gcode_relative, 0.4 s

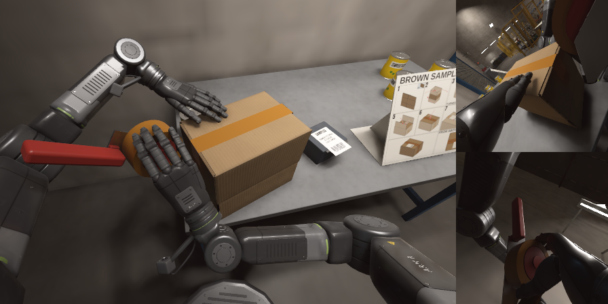R 344 178 276, 80 60 -1, -10 15 98, 96, tips 15 -9 123, 22 108 121, 5 107 125, -14 103 121, -37 93 108. L 535 155 193, -3 -23 -97, 20 95 -23, 30, tips 56 -104 74, 27 -144 97, 4 -154 101, -18 -146 97, -40 -123 85. Base. Head 5 47. Camera 97 8 599, 64 6 -77, 9 -100 0

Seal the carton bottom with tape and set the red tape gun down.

T1 G91 G1 X1.1 Y0.5 Z76.8 A0.0 B0.0 C0.0 S86.6
T2 G91 G1 X0.8 Y-0.1 Z40.3 A0.0 B0.0 C0.0 S17.5
T2 M100 (index) 0.8 -0.7 -1.1
T2 M100 (middle) -0.1 1.8 0.9
